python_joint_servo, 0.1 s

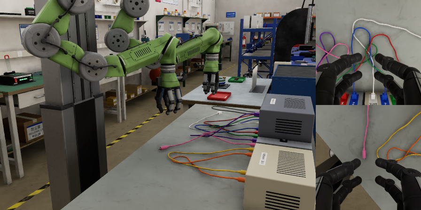R joints -54 -39 86 61 51 -137 136, 284 81 173, 1 -1 -100, 86 -51 1, 24, tips 18 -20 147, 18 20 147, -18 20 147, -18 -21 147. L joints 39 -29 79 62 60 -147 -70, 367 425 188, 0 -1 -100, 0 100 -1, 21, tips 18 18 146, 18 -19 147, -18 -19 147, -18 19 146. Torso joints 802. Base. Camera 719 -964 487, -40 88 -25, 91 41 -2
right.servo_j([-0.947, -0.681, 1.496, 1.059, 0.888, -2.386, 2.380])
right.gripper.move(0.024)
right.move_thumb(0.018, -0.020, 0.147)
right.move_index(0.018, 0.020, 0.147)
right.move_middle(-0.018, 0.020, 0.147)
right.move_ring(-0.018, -0.021, 0.147)
left.servo_j([0.678, -0.513, 1.379, 1.087, 1.044, -2.560, -1.214])
left.gripper.move(0.021)
left.move_thumb(0.018, 0.018, 0.146)
left.move_index(0.018, -0.019, 0.147)
left.move_middle(-0.018, -0.019, 0.147)
left.move_ring(-0.018, 0.019, 0.146)
torso.move(0.802)
base.move(0.000, 0.000, 0.000)

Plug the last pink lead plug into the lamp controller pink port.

right.servo_j([-0.994, -0.649, 1.413, 1.016, 0.795, -2.236, 2.399])
right.gripper.move(0.025)
right.move_thumb(0.018, -0.021, 0.147)
left.servo_j([0.718, -0.498, 1.378, 1.081, 1.049, -2.578, -1.244])
left.move_thumb(0.019, 0.019, 0.147)
left.move_middle(-0.018, -0.018, 0.146)
left.move_ring(-0.018, 0.019, 0.147)
torso.move(0.798)
